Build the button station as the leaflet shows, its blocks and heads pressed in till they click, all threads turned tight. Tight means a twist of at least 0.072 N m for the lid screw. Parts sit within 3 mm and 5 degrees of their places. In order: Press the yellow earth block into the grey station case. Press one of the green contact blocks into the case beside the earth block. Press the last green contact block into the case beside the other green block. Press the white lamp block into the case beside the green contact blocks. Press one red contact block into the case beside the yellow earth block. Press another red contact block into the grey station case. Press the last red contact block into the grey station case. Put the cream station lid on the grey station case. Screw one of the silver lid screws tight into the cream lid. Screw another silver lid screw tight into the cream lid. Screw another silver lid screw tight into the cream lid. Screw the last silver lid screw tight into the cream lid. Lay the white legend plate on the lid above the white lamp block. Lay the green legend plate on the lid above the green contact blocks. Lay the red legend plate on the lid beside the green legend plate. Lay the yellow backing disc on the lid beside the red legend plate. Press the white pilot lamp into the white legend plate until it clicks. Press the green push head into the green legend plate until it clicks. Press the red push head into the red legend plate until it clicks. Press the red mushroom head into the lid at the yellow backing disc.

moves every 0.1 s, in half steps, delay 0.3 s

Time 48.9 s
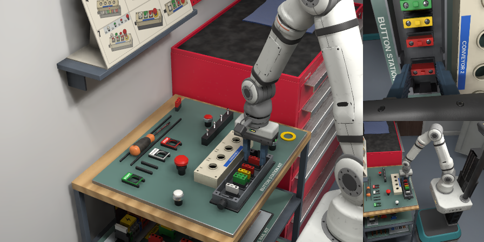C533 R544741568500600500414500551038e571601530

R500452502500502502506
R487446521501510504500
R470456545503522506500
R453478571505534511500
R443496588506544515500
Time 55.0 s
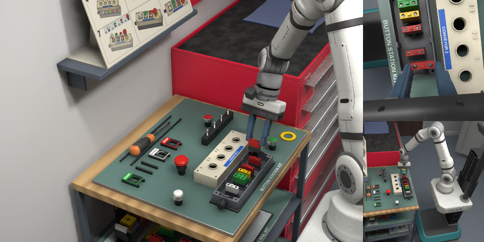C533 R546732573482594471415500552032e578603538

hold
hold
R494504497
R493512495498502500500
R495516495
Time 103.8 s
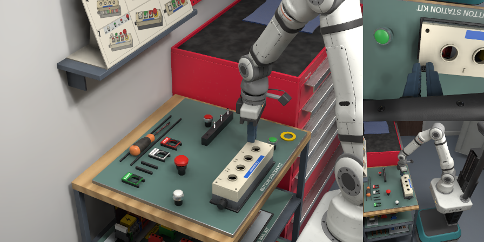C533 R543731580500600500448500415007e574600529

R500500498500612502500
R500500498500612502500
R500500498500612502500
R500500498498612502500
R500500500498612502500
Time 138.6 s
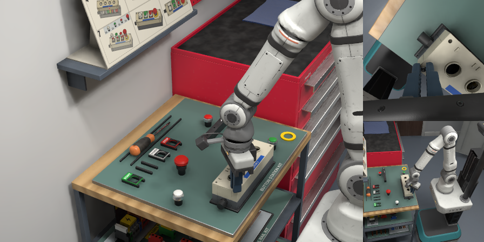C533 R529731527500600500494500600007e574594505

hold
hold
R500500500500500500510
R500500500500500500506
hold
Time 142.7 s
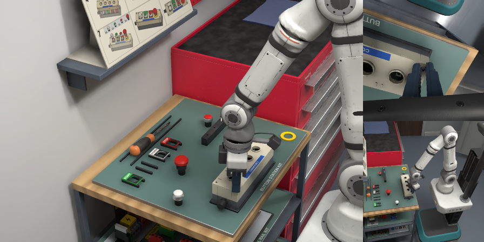C533 R529731527500600500470500405007e574594505

R500500502500612502500
R500500502500612500500
R500500502500612500500
R500502500500612500500
R500502498500612502500
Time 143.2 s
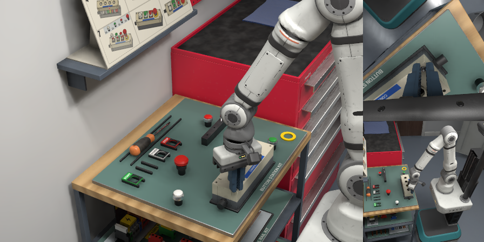C533 R529731527500600500403500477008e574594505

R500502500500612502500
R500502500500614502500
R498502500500614500500
R498502500500612500500
R498502500500612502500
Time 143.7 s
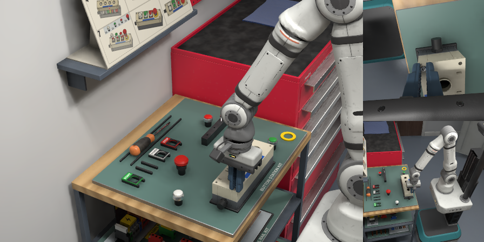C533 R529731527500600500430500571008e574594505

R498502500500612502500
R498502500500588502500
R500502502500544500500
R500502500500514500500
hold
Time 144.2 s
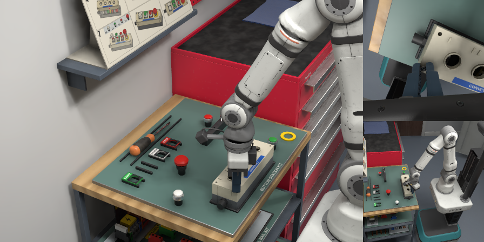C533 R529731527500600500518500598007e574594505

hold
R500502500500498500510
R500502500500498500507
hold
R500502498500500500500
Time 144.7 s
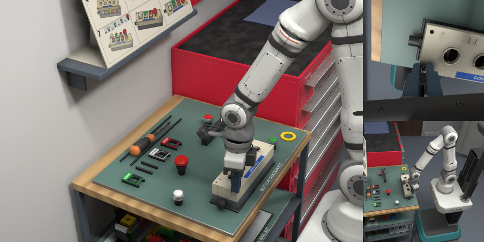C533 R529731527500600500524500597010e574594505

R500490502
R500470502500496500500
R500464520500478500508
R498476550500452500500
R496492580500426498500
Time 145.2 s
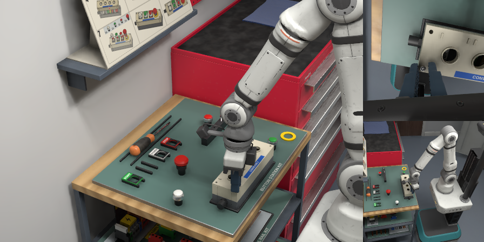C533 R529728528500600500523500597014e577593504

R494504600500408498500
R495508608502398500500
R496510610502394500500
R496510610502394498500
R494510610502394498500
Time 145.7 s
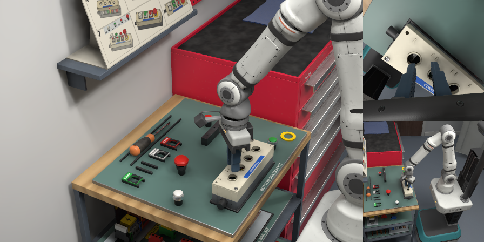C533 R527726548500600499456500590022e574595512

R492510610502394500500
R495510608502396500500
R495510608502396498500
R494510610502394498500
R494510610502394498500
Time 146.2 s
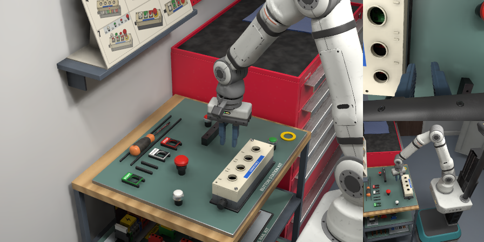C533 R526729577500600500401500515022e567602529

R495510608500394498500
R495510606500396500500
R495510604502400500500
R495506588502416500500
R496504562502440500500
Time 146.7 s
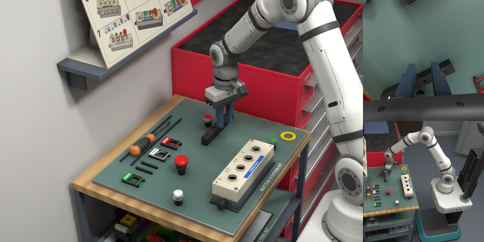C533 R524732607500600499432500427022e562613547

R498502534502464500500
R501500512
R500500502
R500500500500500500500
hold
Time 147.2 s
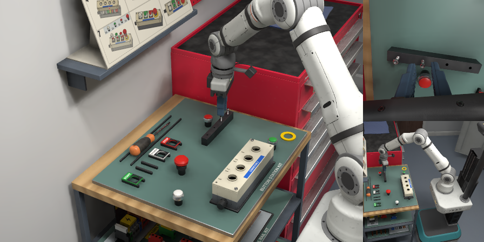C533 R523733621500600500474500404022e561620555

hold
R498514500
R498526502502500500478
R498522502
hold
R500500498
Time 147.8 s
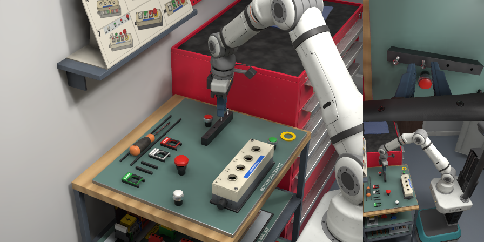C533 R523736621500600500474500404022e560621556

hold
hold
R500496500
R500480500
R500462498
R502454496500496500500
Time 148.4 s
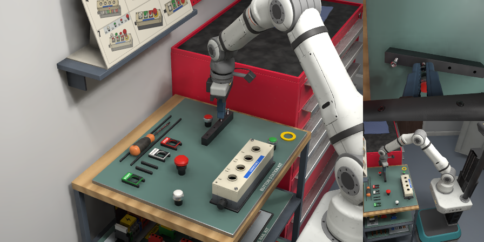C533 R523737621500600501474501404007e560622556

R507458489498486498500
R524468467498460498500
R539478442500430500500
R552482424500408500500
R557482416500398498500
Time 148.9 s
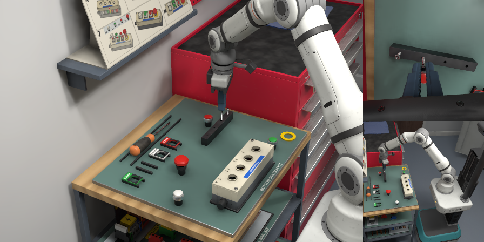C533 R524728620500600500482500402007e563616551

R559482415500394498500
R561480413498392498500
R561480413498392498500
R559482413498392500500
R557482414500394500500
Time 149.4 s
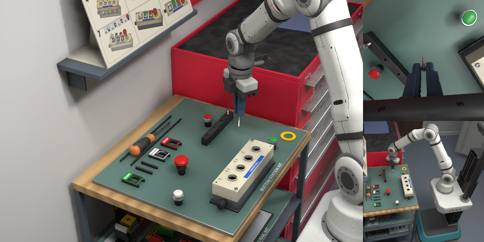C533 R538723599500600501564501423007e574602534

R554484422500402498500
R542488441498424498500
R527492461498450500500
R512496481498476500500
hold
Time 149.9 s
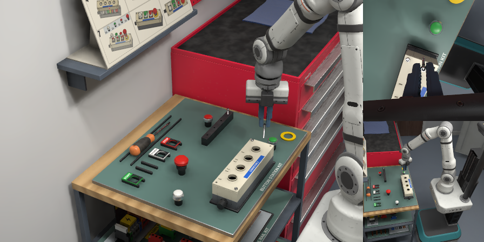C533 R554718577500600501600500506007e585594516

hold
R500500502500500500500
hold
R500500500
R496508501502500500500
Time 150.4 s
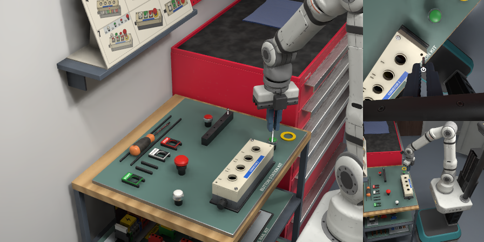C533 R556717573500600499597500522007e586594514

R492516501
R494518499
R498516500
R500514500
R500514500
hold
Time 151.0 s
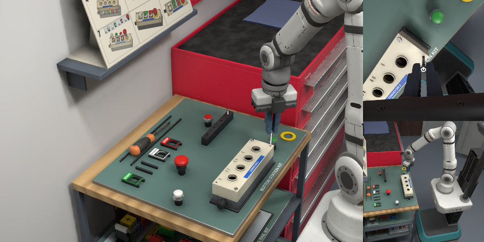C533 R555720573500600500597500522007e585594516

hold
hold
R500512500
R500524500
R500528500
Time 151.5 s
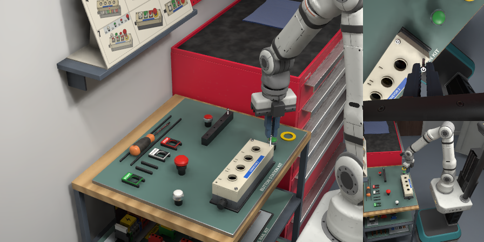C533 R555722573500600500597500522007e584595517

R500524500
R500520498
R500514500
R500510500
R500508500
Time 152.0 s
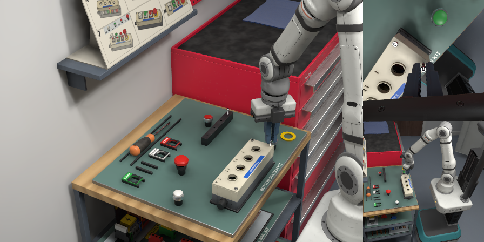C533 R555728573500600500597500522007e581596522

R500508500
R500506500500508500500
R500508500500546500500
R500508500500588502500
R500508500500608502500
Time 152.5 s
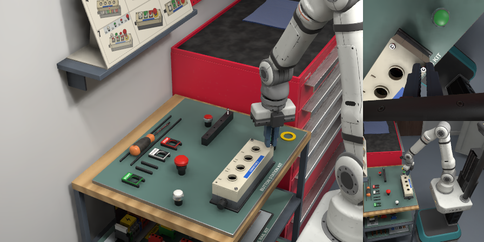C533 R555730573500600500598500522007e581597524

R500508500500612502500
R500508500500614502500
R500508500498614502500
R500508500498614502500
R500508500500614502500
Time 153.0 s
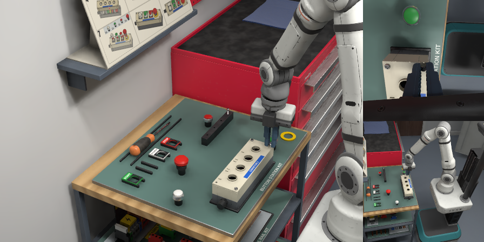C533 R555730573500600501582501443007e581597523

R500508500500614502500
R500508500498614502500
R500508500498614502500
R500508500500614502500
R500508500500614502500
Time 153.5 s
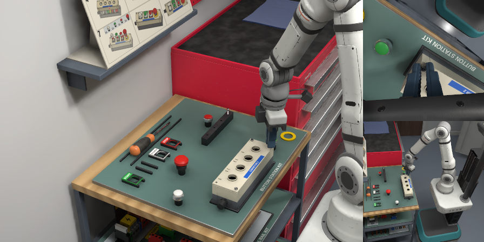C533 R555730573500600501492501400007e581597523

R500506500498614502500
R500506500498614502500
R500506500500614502500
R500506500500614502500
R500506500500614502500
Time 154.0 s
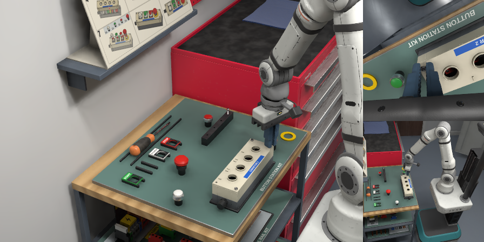C533 R555730573500600501410500456007e581597524

R500506500500614502500
R500506500500612502500
R500506500500612504500
R500506500500614504500
R500506500500614502500
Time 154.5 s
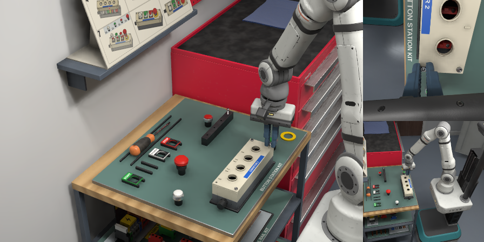C533 R555731573501600501417500555007e580597524

R500506500500614502500
R500506500500614502500
R500506500500614502500
R500506500500614502500
R500506500500606502500
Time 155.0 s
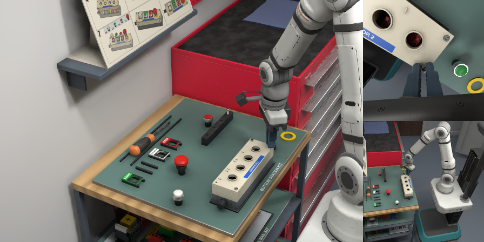C533 R555731573500600501505499600007e581597524

R500506500498568502500
R500506500498526500500
R500506500500506500500
hold
hold
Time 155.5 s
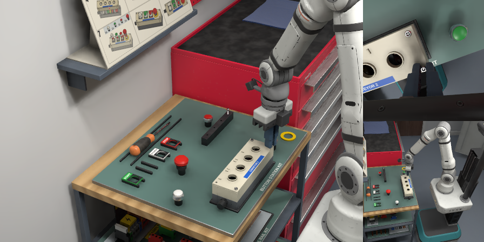C533 R555731573500600500576500565007e581597524

R500506500500500500510
R500506500500500500506
hold
hold
R500502500500492500500
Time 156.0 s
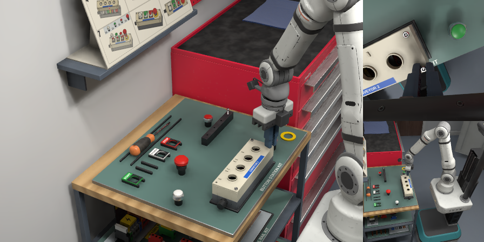C533 R555731573500600501577500564013e581597524

R500502500500454500500
R500502500500412498500
R502502500500390498500
R502500500500386498500
R502500500500386498500
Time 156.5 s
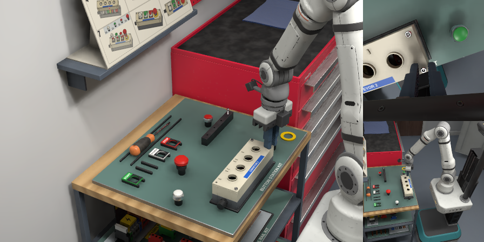C533 R555731573499600500561500580014e580597524

R500500500502386498500
R500500500500386498500
R500500500500388498500
R500500500500388498500
R500500500500386498500
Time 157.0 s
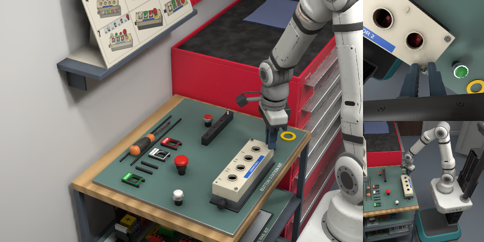C533 R555731573500600501461499592013e580597524

R500500500500386498500
R500498500500386500500
R502498500500388500500
R502500500500388498500
R500500500500386498500
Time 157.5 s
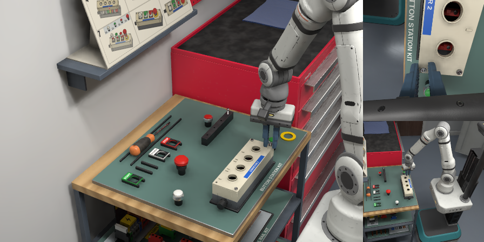C533 R555731573500600501401500513013e580597524

R498500500500386498500
R500498500500388498500
R500498500500388498500
R500500500500386498500
R500500500500386500500
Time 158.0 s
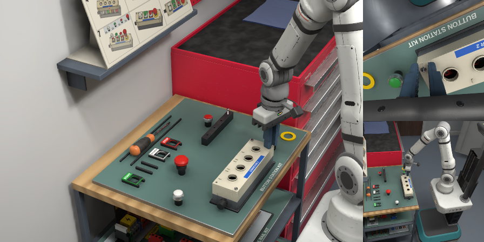C533 R555731573500600501439500421013e581597524

R500500500500386500500
R500498500502388498500
R500498500502388498500
R500500500500386498500
R500500500500386498500
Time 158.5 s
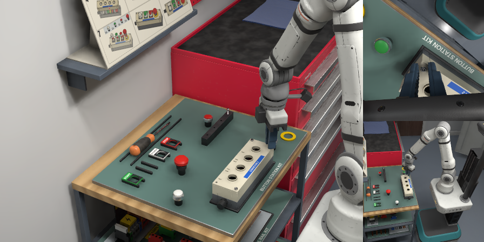C533 R555731573500600500538501407013e581597524

R500500500500388498500
R500498500500388498500
R500498500500394498486
R500500500500432500500
hold
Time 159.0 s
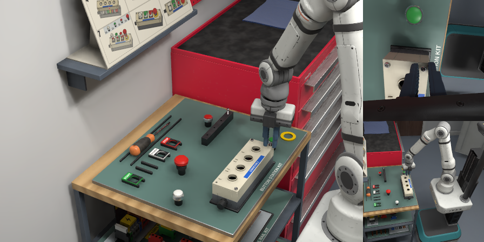C533 R555731573500600501599500486013e581597524

R500500500500496500500
R500500500500508500500
R500500500500546502500
R500500500500588502500
R500500500500610502500
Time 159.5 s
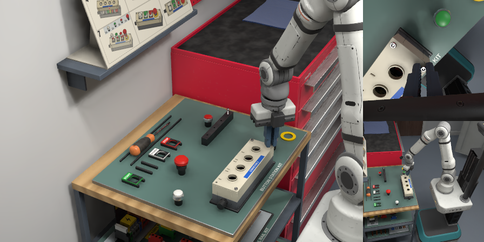C533 R555730573500600501597500526007e581597523

R500500500500614502500
R500500500500614502500
R500500500498612502500
R500500500498612502500
R500500500500614502500
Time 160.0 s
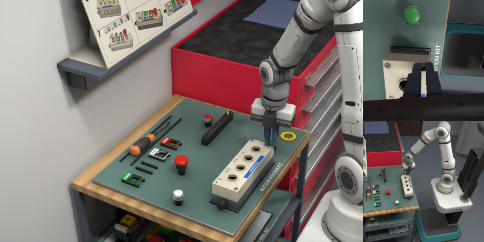C533 R555730573500600501583501444007e581597523

R500500500500614500500
R500500500500612502500
R500500500500612502500
R500500500500614502500
R500500500500614502500
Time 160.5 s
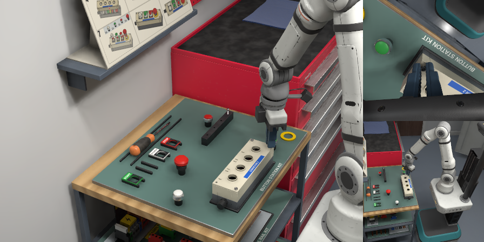C533 R555730573500600501494501400007e581597523

R500500500500614502500
R500500500500612502500
R500500500500612502500
R500500500500614502500
R500500500500614502500
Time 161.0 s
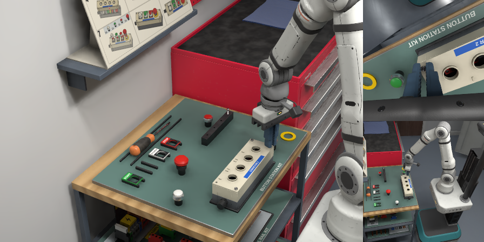C533 R555730573500600501411501455007e581597523

R500500500500614504500
R500500500500614504500
R500502500500612502500
R500502500500612502500
R500502500500614502500
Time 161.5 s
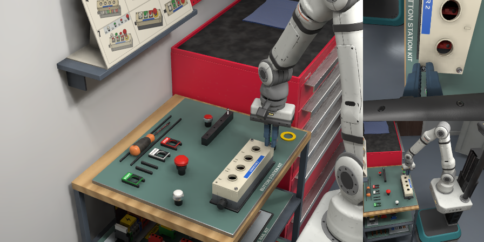C533 R555730573500600500416500555007e581597524

R500502500500614502500
R500502500500612502500
R500500500500612502500
R500502500500614502500
R500502500500606502500
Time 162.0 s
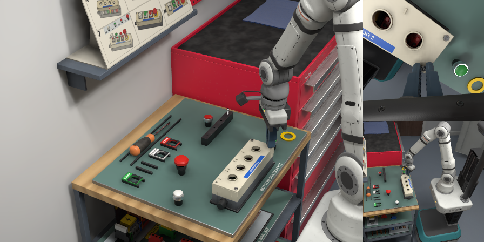C533 R555730573500600500505500600007e581597524

R500502500500566500500
R500500500500524500500
R500500500500504500500
hold
R500500500500500500510
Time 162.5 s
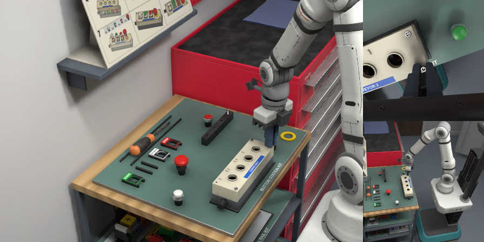C533 R555731573500600501576500565007e581597523

R500500500500500500507
hold
R500502500
R500500500500492500500
R500500500500454500500
R500500500500412498500
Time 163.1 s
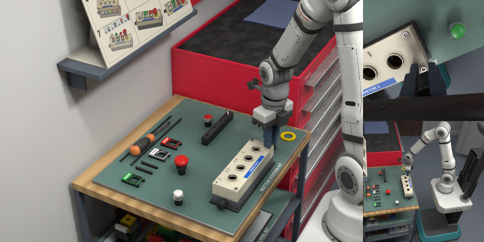C533 R555731573500600501577500564014e581597524

R500500500500390498500
R500500500500386498500
R500500500500388498500
R500500500500388498500
R500498500500386500500
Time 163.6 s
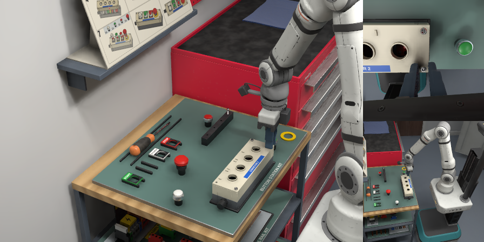C533 R555731573500600501523499597014e581597524

R502498500500386500500
R502500500500388498500
R500500500500388498500
R498500500500386498500
R500500500500386498500
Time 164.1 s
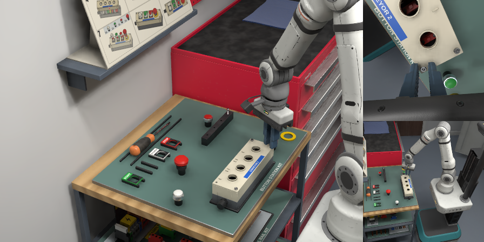C533 R555731573500600501427499569014e581597524

R500500500500386498500
R500500500500388498500
R500500500500388498500
R500500500500386498500
R500500500500386498500
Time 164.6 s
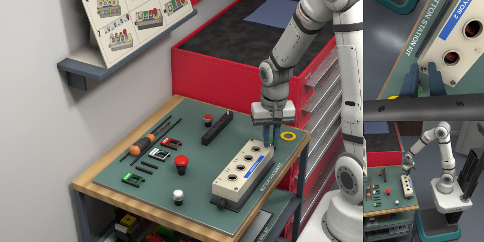C533 R555731573500600501404500472014e581597524

R500500500500388498500
R500498500500388498500
R500498500500386500500
R500500500500386500500
R500500500500386498500
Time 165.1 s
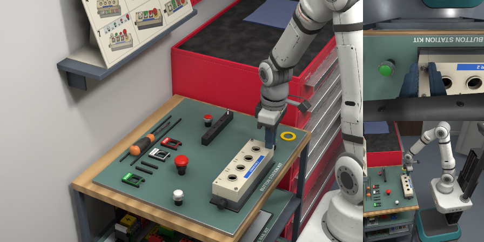C533 R555731573500600501476501403014e581597524

R500500500500388498500
R500500500500388498500
R502500500500386498500
R500500500500386500500
R500500500500388500500
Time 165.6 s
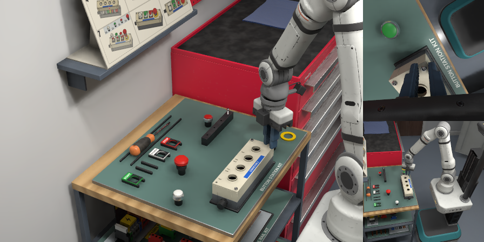C533 R555731573500600500572500430014e581597524

R500500500502396500486
R500500500502432500500
R500498500500474500500
hold
R500498500500508500500
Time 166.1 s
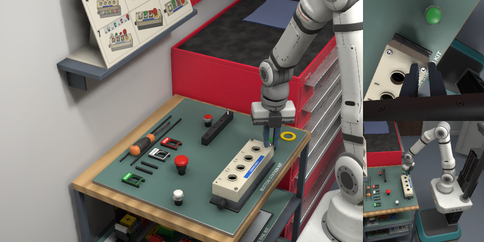C533 R555731573499600501598500521012e581597524

R500498500500548500500
R500500500500588500500
R500500500500608502500
R500498500500612502500
R500500500500614502500
